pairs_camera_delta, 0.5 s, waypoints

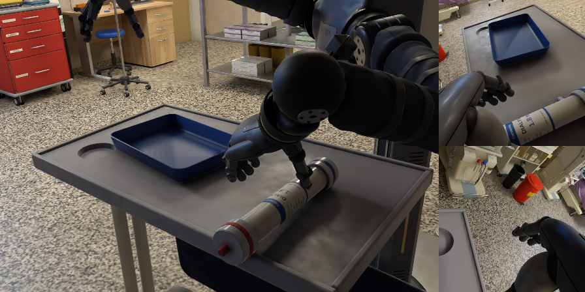R -238 -250 1001, 5 91 41, -99 8 -7, 96, tips 15 -12 123, 21 106 124, 4 106 125, -13 107 122, -28 104 102. L 84 37 648, 32 68 65, 74 24 -62, 78, tips 15 0 124, 21 -93 126, 4 -93 125, -12 -94 122, -28 -95 107. Camera 1329, -5 -91 -41

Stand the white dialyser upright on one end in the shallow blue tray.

R: position x=+0 y=-1 z=+0 | L: position x=+5 y=+13 z=+15 rotation rx=-0.2 ry=-0.2 rz=-0.1 grip=-4 thumb thumb_x=+0 thumb_y=-4 thumb_z=+0 index index_x=+0 index_y=+1 index_z=+0 middle middle_x=+0 middle_y=+3 middle_z=+0 ring ring_x=+0 ring_y=+3 ring_z=+0 little little_x=+0 little_y=+0 little_z=+0
